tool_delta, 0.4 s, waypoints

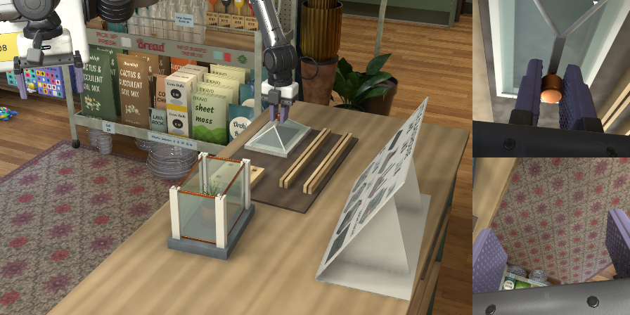R -358 450 1137, 0 100 0, -96 0 -29, 94. L 117 757 1666, 0 100 0, 90 0 -44, 19. Base. Camera 840, 0 47 88, 100 1 0

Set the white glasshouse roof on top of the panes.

R500500500 L499500489500500500481 B500500500
